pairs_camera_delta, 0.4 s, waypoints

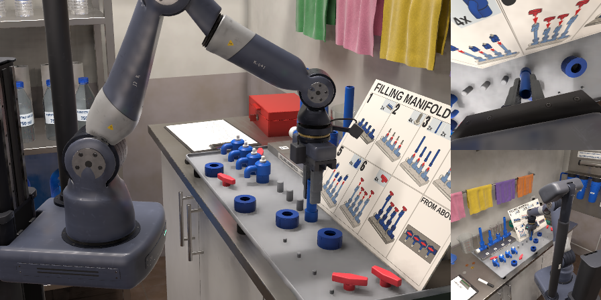R 178 93 1249, 1 95 31, 30 29 -91, 20. Base. Camera 580, -1 -95 -31

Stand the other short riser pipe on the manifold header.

position x=-1 y=-37 z=-13 rotation rx=+0.0 ry=+0.0 rz=-0.1 grip=-20
